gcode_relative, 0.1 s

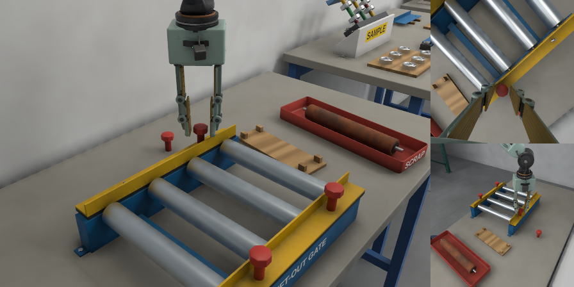R 847 399 151, 0 -1 -100, 76 64 0, 47. Base. Camera 224 1004 611, 59 -62 -51, -73 -69 -1

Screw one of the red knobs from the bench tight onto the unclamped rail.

G91 G1 X0.0 Y0.0 Z0.0 A0.0 B0.0 C8.6 S46.7
